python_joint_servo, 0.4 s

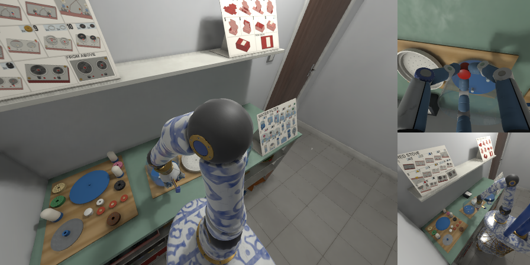R joints 7 5 28 141 -25 35 -20, 349 52 995, 11 -17 -98, 49 87 -9, 16, tips 0 -15 146, 14 9 146, -15 9 146. Torso joints 593. Base. Camera 11 110 1622, 63 -36 -69, -50 -87 0
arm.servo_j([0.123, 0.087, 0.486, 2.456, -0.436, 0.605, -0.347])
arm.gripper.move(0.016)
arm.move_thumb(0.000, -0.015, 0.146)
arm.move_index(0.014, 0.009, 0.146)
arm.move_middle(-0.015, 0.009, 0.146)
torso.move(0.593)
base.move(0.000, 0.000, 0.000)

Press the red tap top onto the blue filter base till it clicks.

arm.servo_j([0.326, -0.024, 0.311, 2.534, -0.338, 0.539, -0.799])
arm.gripper.move(0.001)
arm.move_thumb(0.000, -0.002, 0.139)
arm.move_index(0.000, 0.000, 0.137)
arm.move_middle(0.002, -0.002, 0.136)
